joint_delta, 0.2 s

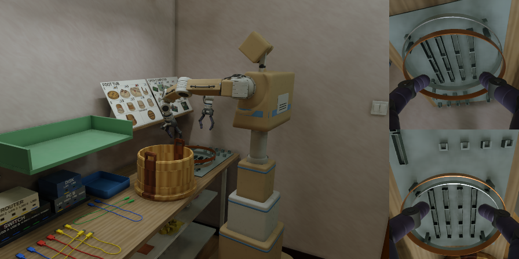R joints 91 13 -110 55 -68 18 -45, 496 -192 228, 0 14 -99, -100 0 0, 59, tips 0 -38 146, 0 38 147. L joints 91 15 -120 52 -49 37 -46, 509 163 229, -3 -41 -91, 100 -7 0, 60, tips 0 39 146, 0 -38 146. Torso joints 673. Base. Camera -584 1583 716, 54 -81 -24, -83 -56 2

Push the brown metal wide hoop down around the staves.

R502502509504492495499501t500500500i500501500 L502504513504486493493500t500500500i500500500 T477 B500500500
